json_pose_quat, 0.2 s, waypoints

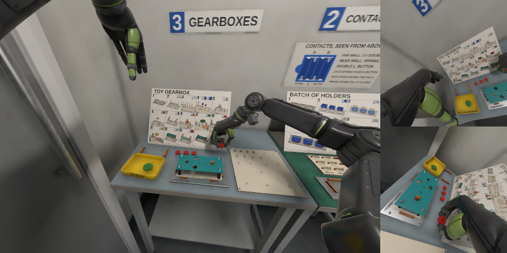R 482 -372 77, -3 -1 -100, 64 76 -3, 16, tips 15 32 124, 24 63 125, 6 64 125, -10 43 56, -22 42 51. L 523 -82 390, -1 0 -100, -94 34 1, 96, tips 15 12 123, 21 -106 124, 4 -106 125, -13 -107 121, -28 -104 102. Base. Camera 104 -42 445, 79 -37 -50, -42 -91 0
{"right": {"position": [0.482, -0.372, 0.077], "rotation": [0.011, -0.343, -0.939, 0.011], "gripper": 0.016, "thumb": [0.015, 0.032, 0.124], "index": [0.024, 0.063, 0.125], "middle": [0.006, 0.064, 0.125], "ring": [-0.010, 0.043, 0.056], "little": [-0.022, 0.042, 0.051]}, "left": {"position": [0.523, -0.082, 0.390], "rotation": [0.005, 0.576, -0.817, -0.002], "gripper": 0.096, "thumb": [0.015, 0.012, 0.123], "index": [0.021, -0.106, 0.124], "middle": [0.004, -0.106, 0.125], "ring": [-0.013, -0.107, 0.121], "little": [-0.028, -0.104, 0.102]}, "base": [0.000, 0.000, 0.000]}

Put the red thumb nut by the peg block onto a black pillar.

{"right": {"position": [0.475, -0.364, 0.086], "rotation": [0.013, -0.153, -0.988, 0.008], "gripper": 0.002, "thumb": [0.016, 0.052, 0.117], "index": [0.022, 0.053, 0.122], "middle": [0.006, 0.054, 0.121], "little": [-0.021, 0.041, 0.052]}, "left": {"ring": [-0.013, -0.106, 0.121], "little": [-0.028, -0.103, 0.103]}}
